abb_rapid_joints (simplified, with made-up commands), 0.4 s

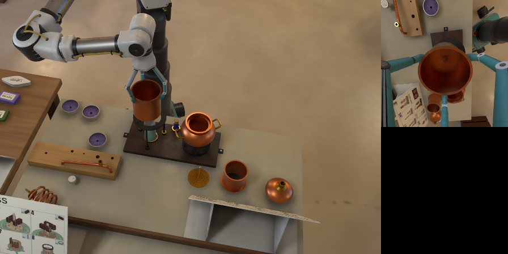R joints 59 47 -63 121 -107 103 131, 379 -136 317, 1 0 -100, -44 90 0, 101, tips 0 -54 199, 49 29 199, -51 30 199. Torso joints 486. Base. Camera 1334 -332 1365, -57 23 -79, 31 95 6
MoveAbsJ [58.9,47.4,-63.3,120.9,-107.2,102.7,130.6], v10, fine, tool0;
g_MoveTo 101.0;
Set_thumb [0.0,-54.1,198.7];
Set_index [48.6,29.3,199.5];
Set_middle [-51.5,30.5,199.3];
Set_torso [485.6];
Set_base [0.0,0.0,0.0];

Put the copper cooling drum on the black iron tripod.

MoveAbsJ [60.2,46.3,-66.3,122.8,-107.1,101.7,133.8], v50, fine, tool0;
g_MoveTo 86.3;
Set_thumb [0.0,-22.3,194.3];
Set_index [8.3,4.9,191.4];
Set_middle [-10.0,3.0,191.3];
Set_torso [486.4];
Set_base [0.1,0.0,0.0];
